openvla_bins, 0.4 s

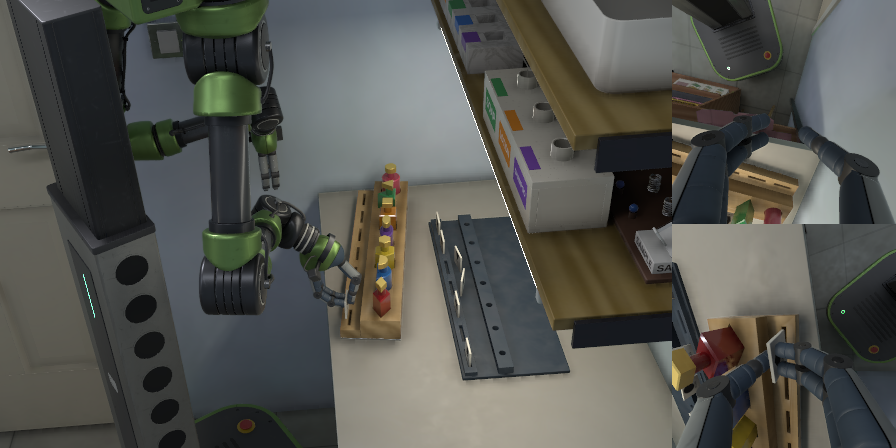R 12 156 1894, 36 83 43, -93 27 25, 0, tips 0 -17 145, 12 -1 140, -12 -1 140. L -157 -106 2153, 5 81 58, -20 -57 80, 31, tips 0 25 146, 12 -23 147, -12 -24 147. Base. Camera 2108, -5 -81 -59

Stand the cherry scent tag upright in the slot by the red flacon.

129 129 129 128 130 129 0 128 128 128 128 128 128 128 128 128 128 128 128 128 128 128 64 128 128 128 128 128 128 128 128 128 128 128 128
